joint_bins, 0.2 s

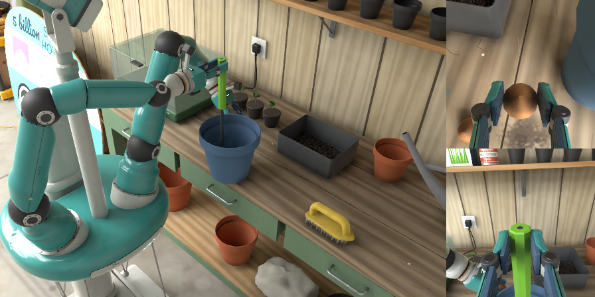R joints -70 31 93 121 23 49, 218 390 1337, -1 100 0, 100 1 0, 23. L joints 106 0 117 56 64 49, 134 581 1007, 67 11 -73, 16 -99 -1, 40. Torso joints 537. Camera 1077 -462 1938, -56 57 -60, 71 70 0

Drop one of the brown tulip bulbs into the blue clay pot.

128 128 128 128 128 128 32 136 123 98 108 169 139 82 128
